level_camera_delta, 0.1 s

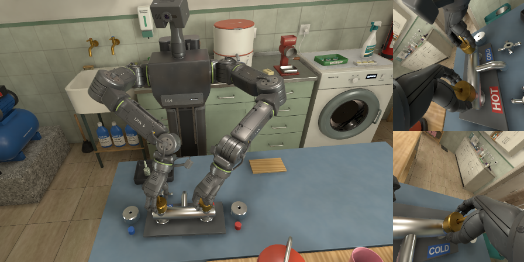R -155 639 514, 0 100 1, -53 0 -85, 45, tips 12 10 104, 20 68 106, 4 67 105, -9 36 47, -18 35 42. L -6 639 513, 2 100 1, 82 -2 58, 45, tips 15 -9 105, 20 -67 105, 5 -66 106, -8 -36 47, -18 -35 43. Base. Camera 735, -3 57 82, 100 6 0

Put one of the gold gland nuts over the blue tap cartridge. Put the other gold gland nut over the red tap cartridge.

R499499499499440499504t500498500i500501500m500501500r500500501l500500500 L499499501500442502504t499501500i500497500m500497500r500501505l500501504 B500500500
